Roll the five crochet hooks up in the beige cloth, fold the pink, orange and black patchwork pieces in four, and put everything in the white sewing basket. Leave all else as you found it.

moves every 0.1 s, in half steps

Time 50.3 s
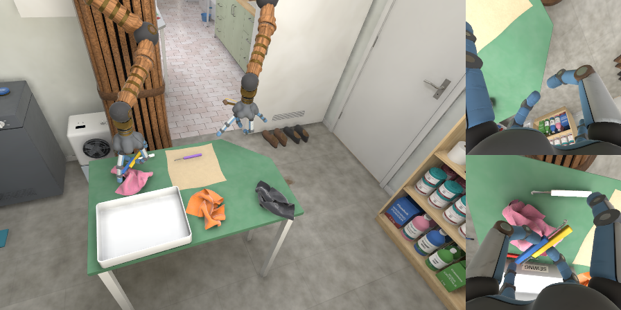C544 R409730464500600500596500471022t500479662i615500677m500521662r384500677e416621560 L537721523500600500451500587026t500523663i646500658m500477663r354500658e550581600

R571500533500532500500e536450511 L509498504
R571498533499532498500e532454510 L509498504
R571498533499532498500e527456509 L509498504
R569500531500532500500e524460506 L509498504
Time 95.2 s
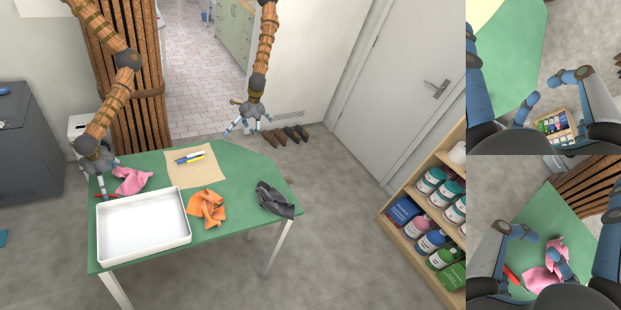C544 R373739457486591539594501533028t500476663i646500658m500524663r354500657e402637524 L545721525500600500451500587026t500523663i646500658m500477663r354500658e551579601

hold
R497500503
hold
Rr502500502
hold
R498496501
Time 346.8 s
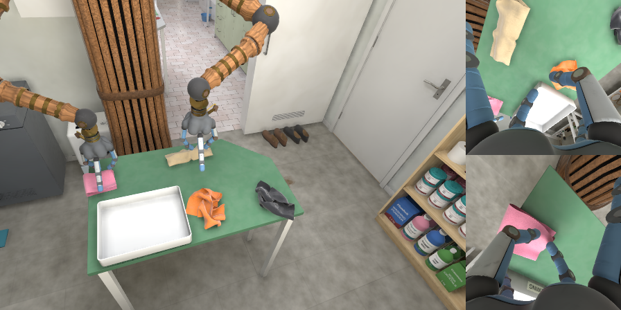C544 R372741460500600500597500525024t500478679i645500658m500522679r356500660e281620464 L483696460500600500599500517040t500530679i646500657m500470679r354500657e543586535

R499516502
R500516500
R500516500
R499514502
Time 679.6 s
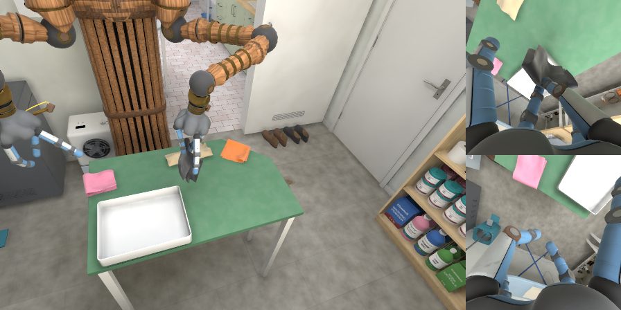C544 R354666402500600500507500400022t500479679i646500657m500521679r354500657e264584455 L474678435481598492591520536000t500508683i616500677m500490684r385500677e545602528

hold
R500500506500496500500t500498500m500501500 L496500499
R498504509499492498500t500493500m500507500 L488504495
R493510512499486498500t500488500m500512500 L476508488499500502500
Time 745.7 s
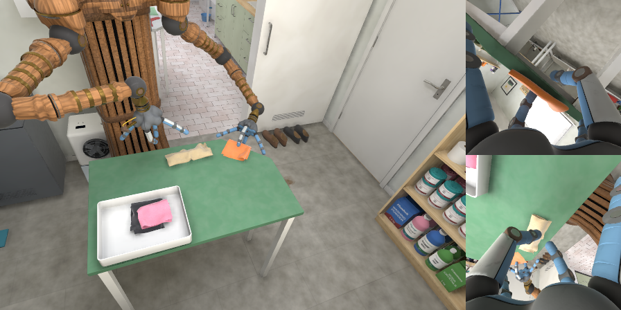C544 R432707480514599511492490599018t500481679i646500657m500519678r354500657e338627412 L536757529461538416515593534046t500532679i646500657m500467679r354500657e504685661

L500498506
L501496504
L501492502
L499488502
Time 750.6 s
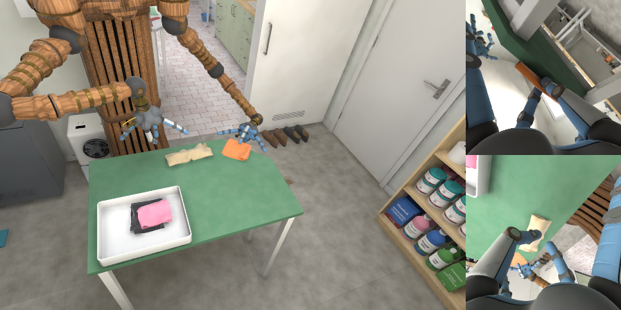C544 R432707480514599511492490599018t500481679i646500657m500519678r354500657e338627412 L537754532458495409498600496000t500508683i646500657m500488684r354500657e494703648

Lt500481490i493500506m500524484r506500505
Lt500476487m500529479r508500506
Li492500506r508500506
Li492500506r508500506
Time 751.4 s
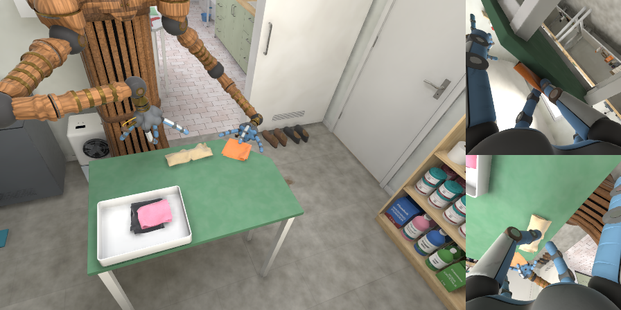C544 R432707480514599511492490599018t500481679i646500657m500519678r354500657e338627412 L537754531458495409498600496000t500504681i628500670m500486683r372500670e494703648

Li492500505r507500504
Li491500505r507500504
Lr506500503
Lr506500503
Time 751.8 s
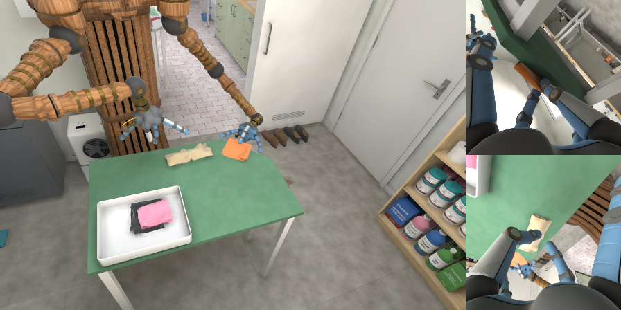C544 R432707480514599511492490599018t500481679i646500657m500519678r354500657e338627412 L537754531458495409498600496000t500504681i619500676m500486683r380500674e494703648

L498494501504500499500i496500501r505500503
L498488501507500496500i497500501r504500503
L499480502512500492500i497500501
L498474501520500490500r502500501
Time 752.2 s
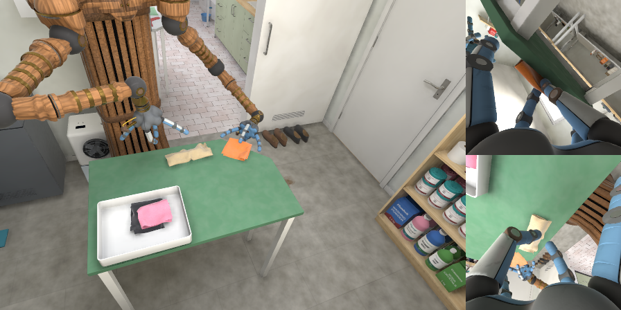C544 R432707480513599511492490599018t500481679i646500657m500519678r354500657e338627412 L538751531458504409501600503000t500504681i616500677m500486683r384500677e495700652

L498470501524500489500e524448550
L496468499525500487500
L495470497525500487500
L494470493525500487500
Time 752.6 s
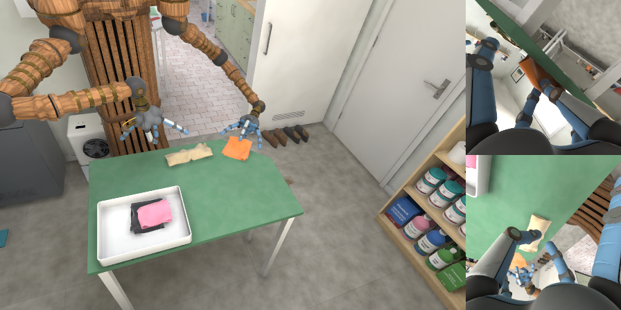C544 R432707480513599511492490599018t500481679i646500657m500519678r354500657e338627412 L537746531460525412510597523000t500504681i615500677m500485683r385500677e500688662

L494470491526500489500
L494470491526500489500e554420523
L494470491525500487500
L493470489525500487500
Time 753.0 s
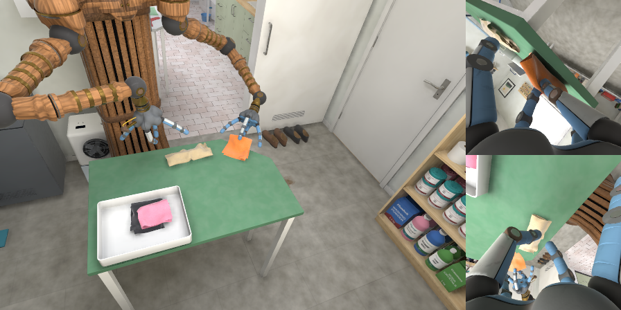C544 R432707480513599511492490599018t500481679i646500657m500519678r354500657e338627412 L537741529462543418517590539000t500504681i615500677m500485683r385500677e510671668

L493470489526500489500
L491470488526500489500
L490472486525500487500e576386473
L490472484525502487500e578380458
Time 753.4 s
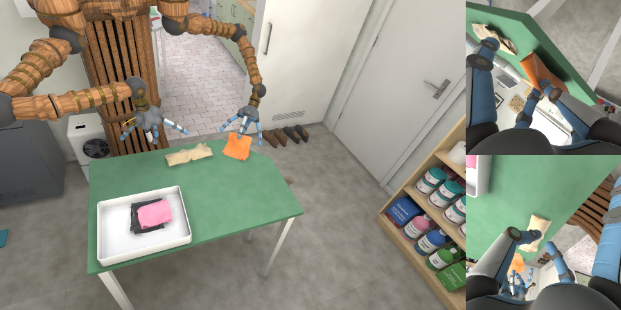C544 R432707480513599511492490599018t500481679i646500657m500519678r354500657e338627412 L535736527468563430526577558000t500504681i615500677m500485683r385500677e525649666

L488472480525502487500e579372439
L488470478525500487500
L486470479526500489500
L486470477526500489500
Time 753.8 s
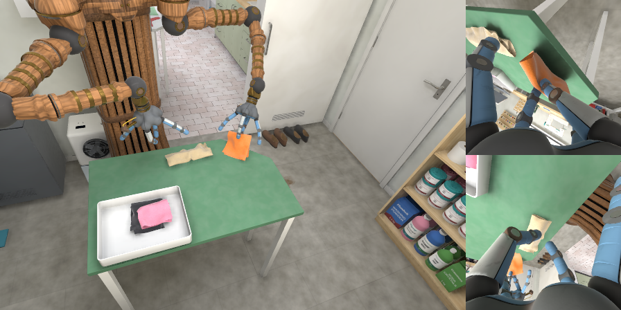C544 R432707480513599511492490599018t500481679i646500657m500519678r354500657e338627412 L533730522474578444532562571000t500504681i615500677m500485683r385500677e540620651

L486472477525500487500
L488470478524500489500e529386386
L488468478520500490500e515426417
L487470481518500491500e509458440
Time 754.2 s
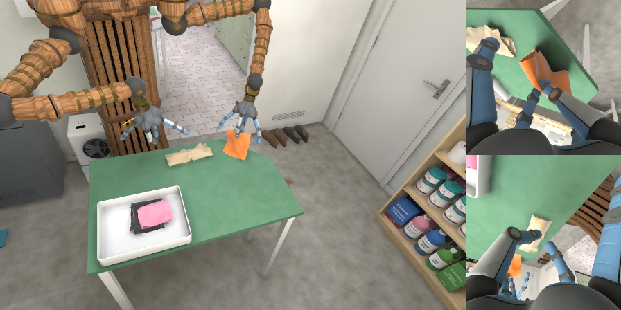C544 R432707480513599511492490599018t500481679i646500657m500519678r354500657e338627412 L531724518481588457537547581000t500504681i615500677m500485683r385500677e547595628

L489470482515500494500e506480461
L488470480513502494500e505496474
L488468480511502495500e504502478
L488468480511502495500e505496472
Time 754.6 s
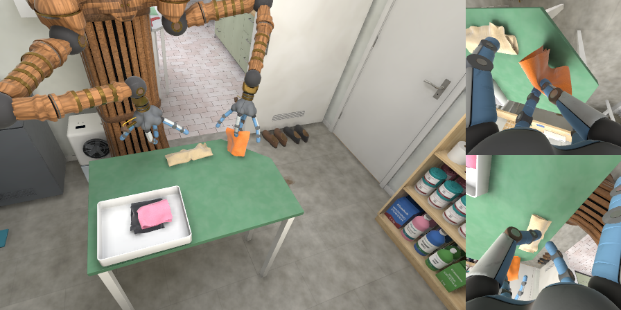C544 R432707480513599511492490599018t500481679i646500657m500519678r354500657e338627412 L530718514484593466539537584000t500504681i615500677m500485683r385500677e548591622

L488464480509504495500e504496476
L486462479507508496500e505508482
L486460477505510497500e504502478
L487458476505512497500
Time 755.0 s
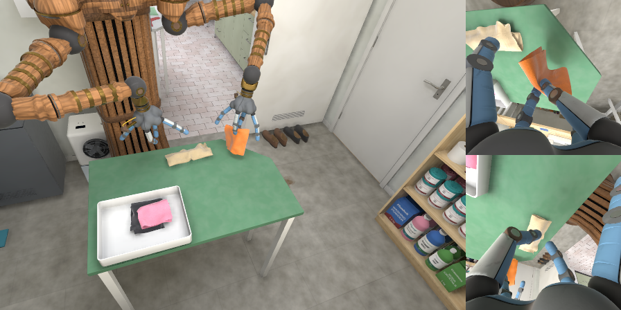C544 R432707480514599511492490599018t500481679i646500657m500519678r354500657e338627412 L527710509485595472545531584000t500504681i615500677m500485683r385500677e548590618

L488460478505512497500
L488462480503510497500
L490472486504508499500
L494482491
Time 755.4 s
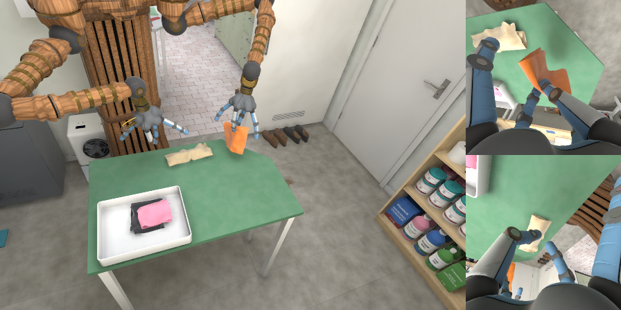C544 R432707480514598511492490599018t500481679i646500657m500519678r354500657e338627412 L526703505485596477551528581000t500504681i615500677m500485683r385500677e548586613

L497492497500502500500
L496496501
L496498501
hold
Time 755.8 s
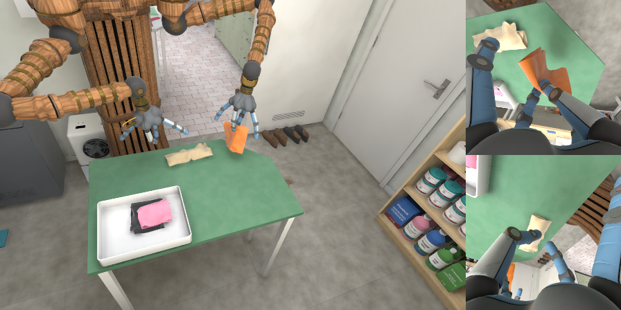C544 R432707480514599511492490599018t500481679i646500657m500519678r354500657e338627412 L526703505485596477552528581000t500504681i615500677m500485683r385500677e548585613

hold
hold
hold
hold
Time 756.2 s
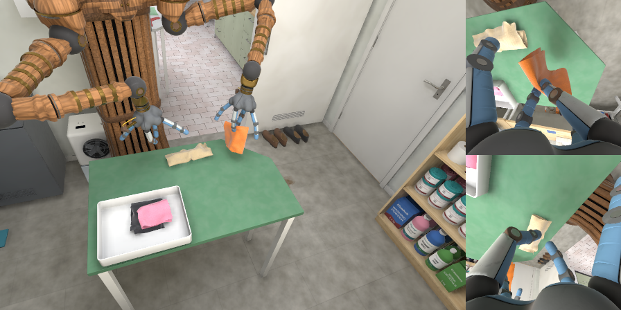C544 R432707480514599511492490599018t500481679i646500657m500519678r354500657e338627412 L526703505485596477552528581000t500504681i615500677m500485683r385500677e548586613

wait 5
B500500498
B500500488
B500500471
B500500454
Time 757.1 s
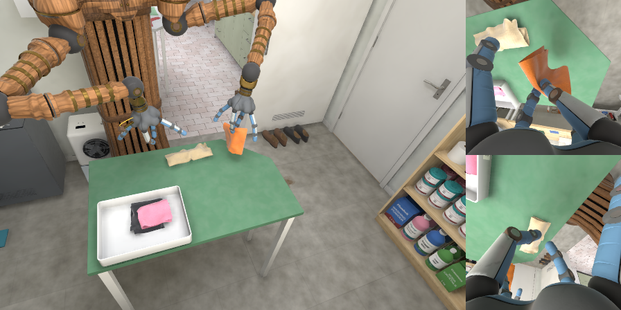C544 R428707479514599510496491599018t500481679i646500657m500519678r354500657e332627414 L523703500483596477555528579000t500504681i615500677m500485683r385500677e550586606

B500500442
L496498499501500498500 B500500437
B500500438
B500500446
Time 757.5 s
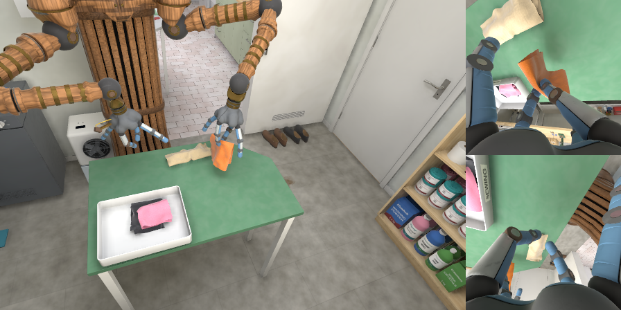C544 R412707472515599508512490599018t500481679i646500657m500519678r354500657e303627426 L508703477481596480567527569000t500504681i615500677m500485683r385500677e552585575

B500500458
B500500474
hold
L501498502
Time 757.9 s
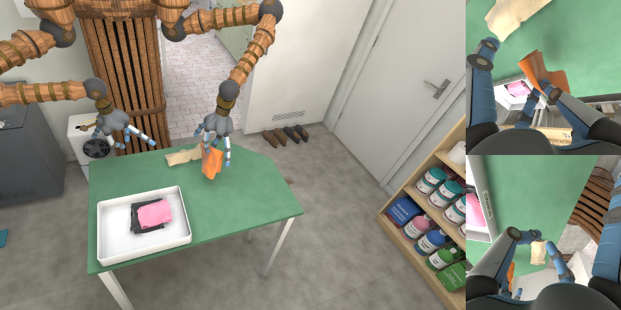C544 R400707469517598506522490597018t500481679i646500657m500519678r354500657e290627433 L497703464479596483574527561000t500504681i615500677m500485683r385500677e551585560

hold
hold
hold
hold
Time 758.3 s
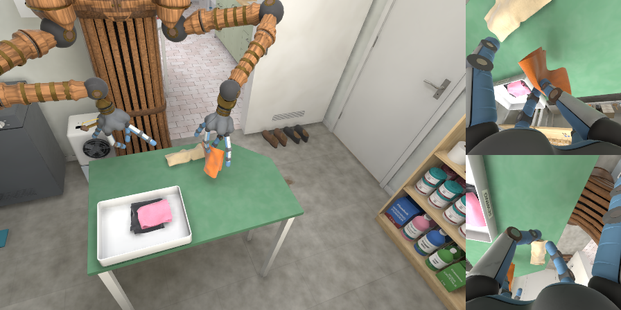C544 R400707470516599506522490597018t500481679i646500657m500519678r354500657e290627433 L497703465479596483574527561000t500504681i615500677m500485683r385500677e551585560

hold
hold
hold
hold
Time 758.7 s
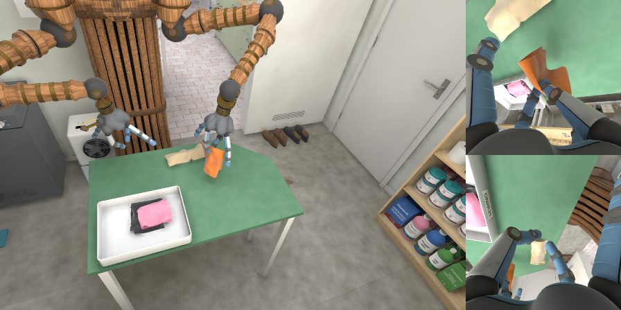C544 R400707470516599506522490597018t500481679i646500657m500519678r354500657e290627433 L497703465479596483574527561000t500504681i615500677m500485683r385500677e551585560

hold
hold
hold
hold
